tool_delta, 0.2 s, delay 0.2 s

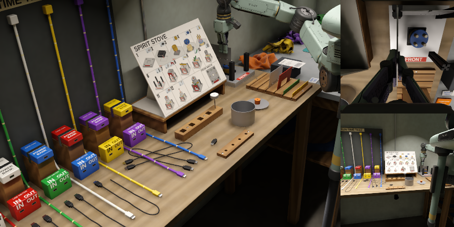R 203 671 1779, 0 100 0, 66 0 75, 1. Base. Camera 1703, -4 49 87, 100 8 0

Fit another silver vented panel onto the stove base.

R500500544500500500499 B500500500
